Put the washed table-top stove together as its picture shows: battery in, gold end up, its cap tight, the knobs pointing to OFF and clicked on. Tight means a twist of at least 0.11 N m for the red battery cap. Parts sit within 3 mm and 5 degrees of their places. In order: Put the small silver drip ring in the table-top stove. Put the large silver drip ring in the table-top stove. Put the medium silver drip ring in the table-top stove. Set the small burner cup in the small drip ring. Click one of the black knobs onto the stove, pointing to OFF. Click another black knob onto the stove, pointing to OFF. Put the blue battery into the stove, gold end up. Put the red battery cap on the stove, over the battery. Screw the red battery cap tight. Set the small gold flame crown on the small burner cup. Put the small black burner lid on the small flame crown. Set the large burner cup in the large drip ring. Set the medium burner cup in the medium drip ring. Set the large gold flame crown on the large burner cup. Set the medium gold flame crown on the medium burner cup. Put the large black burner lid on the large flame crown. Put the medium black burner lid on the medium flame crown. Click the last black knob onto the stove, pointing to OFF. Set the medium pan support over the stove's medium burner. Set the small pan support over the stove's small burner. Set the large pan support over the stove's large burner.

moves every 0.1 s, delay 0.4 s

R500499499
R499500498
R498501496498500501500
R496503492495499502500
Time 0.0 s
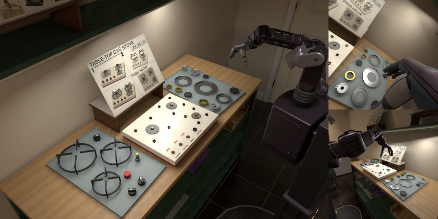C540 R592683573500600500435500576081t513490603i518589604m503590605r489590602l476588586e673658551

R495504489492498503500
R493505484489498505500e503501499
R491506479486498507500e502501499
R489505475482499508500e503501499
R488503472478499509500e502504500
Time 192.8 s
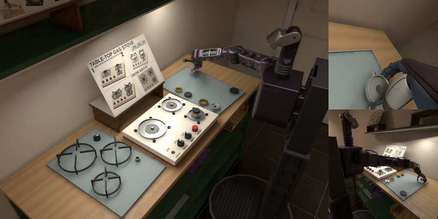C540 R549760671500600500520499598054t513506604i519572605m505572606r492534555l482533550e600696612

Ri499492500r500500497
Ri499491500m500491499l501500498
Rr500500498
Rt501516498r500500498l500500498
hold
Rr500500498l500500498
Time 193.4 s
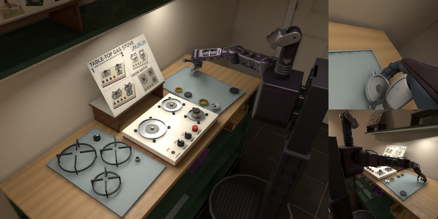C540 R549760671500600500520500598051t513508605i520572606m505572605r492534553l483533548e600696612

hold
R501495498500499500500r500500498l500500498
R501490498
R501484494500496500500
R500481487500491500500r499501499l500501499
R500481478500484500500
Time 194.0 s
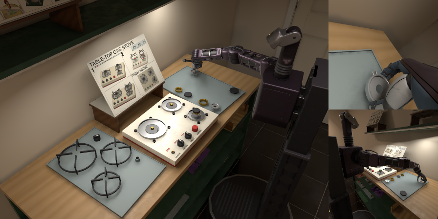C540 R549760671500600500520500598051t513508604i520571606m505572605r492533549l482533545e600696612

R500485467500476500500
R500488460500471500500e536488512
R500489458499470500500e534488508
R500489458499469500500r500501499l500501500e531492506
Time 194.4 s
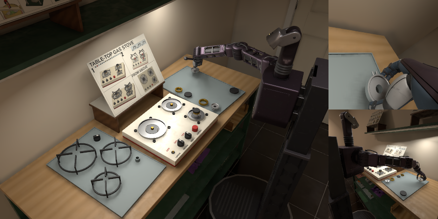C540 R549754667500600501510499599051t513508604i520571606m505572605r492534548l482534543e606692616

R499490458499468500500e526492505
R499490459499469500500
R499489458499469500500
R499489458500469500500
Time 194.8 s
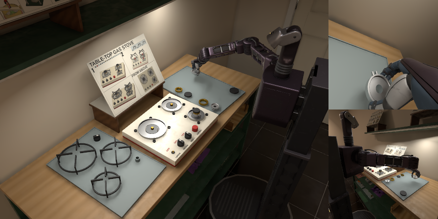C540 R549748651500600501468499595051t513508604i520571606m505572605r491534548l482534543e621687621

R499490458500468499500
R499490459499468499500
R499490459499469500500
R499490462500471500500
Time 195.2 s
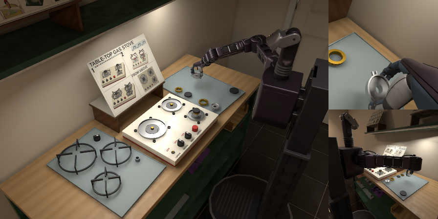C540 R549744633500600501429499570051t513508604i520571606m505572605r491535547l482535543e631684622

R499492467500475500500e501494500
R499494475499482500500
R499496483499488500500
R500498491500493500500
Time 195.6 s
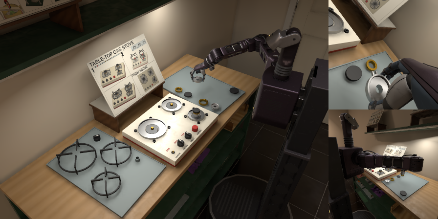C540 R549740616500600501405500530051t513508604i520571606m505572605r491535547l482535543e636683622

hold
hold
hold
hold
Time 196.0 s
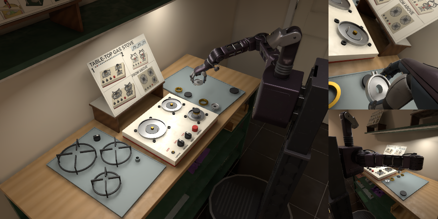C540 R548738607500600501400500506051t513508604i520571606m505572605r491535547l482535543e636681622

hold
R499500499
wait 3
B501503500
B502513500
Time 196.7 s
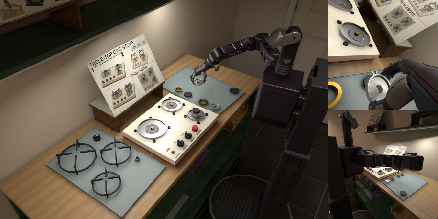C540 R548738606500600501400500505051t513508604i520571606m505572605r491535547l482535543e636681622

B504526499
R498499495 B506538499
B508549499
B509556499
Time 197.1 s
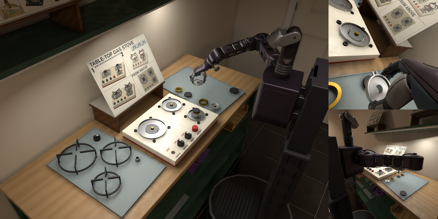C540 R548738606500600500400500505051t513508604i520571606m505572605r491535547l482535543e635681622

B510560499
B510559499
B509555499
B508549499
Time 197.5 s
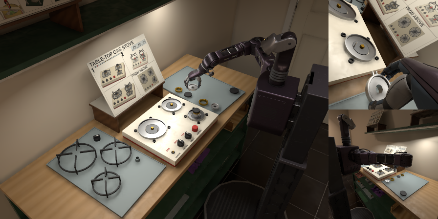C540 R537738590500600501400500505051t513508604i520571606m505572605r491535547l482535543e626681609

B507540499
B505528499
B503515500
hold
